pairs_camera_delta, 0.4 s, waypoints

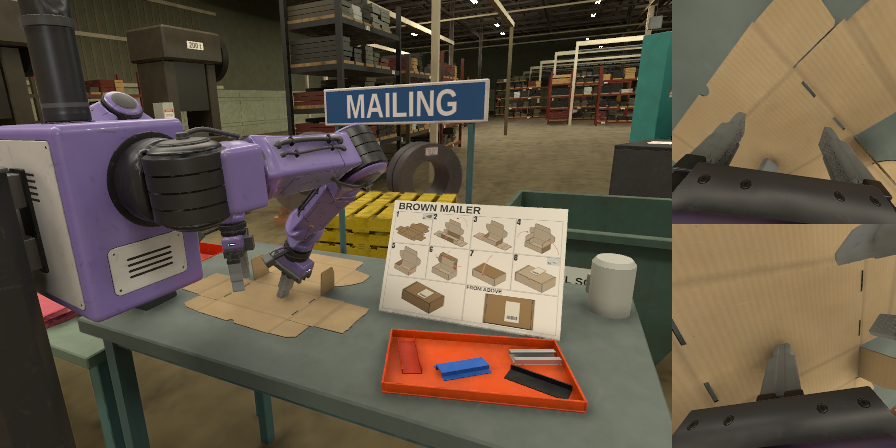R -138 178 1111, -31 83 47, -79 -50 37, 0. L -245 145 1107, 11 97 20, -6 -20 98, 94. Base. Camera 476, -4 -96 -27

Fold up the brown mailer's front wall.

R: position x=+3 y=+11 z=+0 rotation rx=-1.0 ry=+0.2 rz=-0.4 grip=+1 | L: position x=-22 y=+25 z=-29 rotation rx=+5.3 ry=+16.9 rz=+6.4 | base forward=+0 left=+0 turn_left=+0.0
